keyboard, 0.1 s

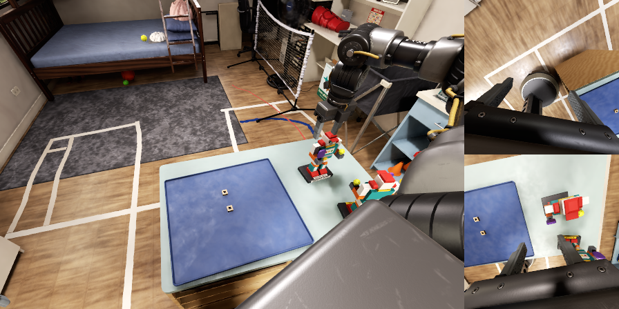R 317 473 562, 0 100 1, 95 0 31, 62. L -460 479 30, 1 100 0, 46 -1 89, 110. Base. Camera 778, 0 72 70, 100 0 0

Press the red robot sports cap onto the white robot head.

R> a6 f1 s6 z33
